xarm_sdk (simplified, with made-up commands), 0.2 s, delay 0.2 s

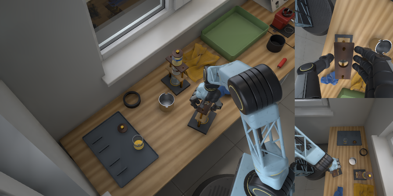R 414 -326 228, 0 0 -100, 99 -11 0, 59, tips 0 -43 176, 30 39 178, 0 39 178, -30 40 178. Camera 340 422 1564, 24 -43 -87, -91 -41 -5
arm.set_servo_cartesian([413.8, -326.3, 227.5, 179.8, -0.1, 83.8])
arm.set_gripper_position(330)
arm.move_thumb(0.0, -43.0, 175.7)
arm.move_index(30.3, 39.1, 178.0)
arm.move_middle(0.0, 39.5, 178.0)
arm.move_ring(-30.3, 39.9, 178.0)

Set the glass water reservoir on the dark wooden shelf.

arm.set_servo_cartesian([415.2, -324.8, 255.7, 179.5, -0.2, 83.0])
arm.set_gripper_position(356)
arm.move_thumb(0.0, -45.9, 176.0)
arm.move_index(30.3, 42.1, 178.0)
arm.move_middle(0.0, 42.9, 178.0)
arm.move_ring(-30.3, 43.0, 177.9)
